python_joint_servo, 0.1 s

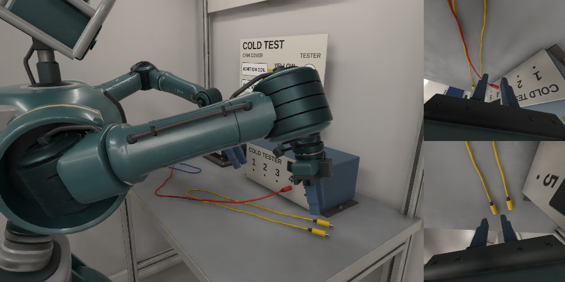R joints 109 25 -119 82 -82 78 -67, 552 -178 74, 12 -20 -97, 87 50 0, 28. L joints 109 41 -110 111 -87 50 10, 483 75 106, 29 -39 -87, 85 52 5, 28. Torso joints 354. Base. Camera 88 -644 424, 37 88 -29, 92 -40 -1
right.servo_j([1.910, 0.437, -2.076, 1.434, -1.432, 1.359, -1.172])
right.gripper.move(0.028)
left.servo_j([1.909, 0.715, -1.923, 1.931, -1.510, 0.871, 0.182])
left.gripper.move(0.028)
torso.move(0.354)
base.move(0.000, 0.000, 0.000)

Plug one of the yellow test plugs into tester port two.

right.servo_j([1.907, 0.448, -2.089, 1.467, -1.479, 1.331, -1.220])
left.servo_j([1.911, 0.613, -1.940, 1.956, -1.722, 0.826, 0.571])
